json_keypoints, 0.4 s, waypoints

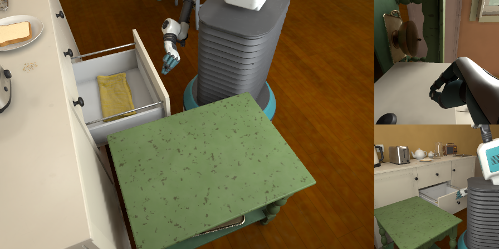R 305 -245 529, 77 -17 -62, 36 91 21, 0, tips 15 38 124, 18 49 125, 6 44 68, -10 41 60, -21 40 55. Camera 1096 311 1383, -53 -29 -80, -48 88 0
{"arm": {"points": [212.8, -224.8, 602.6, 301.6, -253.7, 526.6, 308.8, -235.6, 530.8], "thumb": [14.6, 38.4, 123.9], "index": [17.8, 49.3, 125.0], "middle": [6.5, 43.6, 67.8], "ring": [-10.3, 40.9, 60.1], "little": [-21.3, 40.0, 54.8]}}

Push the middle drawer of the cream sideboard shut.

{"arm": {"points": [221.1, -220.2, 577.0, 303.5, -259.8, 498.6, 312.3, -241.5, 501.3], "thumb": [14.6, 42.1, 123.0], "index": [17.1, 47.5, 124.4], "middle": [6.5, 43.6, 68.5], "ring": [-10.5, 41.2, 59.9], "little": [-20.9, 39.9, 54.7]}}
